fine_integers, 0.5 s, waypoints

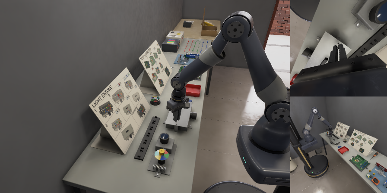R 455 -160 87, 0 0 -100, 74 68 0, 8. Base. Camera 508 721 771, 11 -84 -53, -99 -11 -2
45475,-15973,8709,12621,28721,-14,757,0,0,0

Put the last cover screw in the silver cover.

45347,-15918,7910,12624,28721,-13,0,-7,10,3
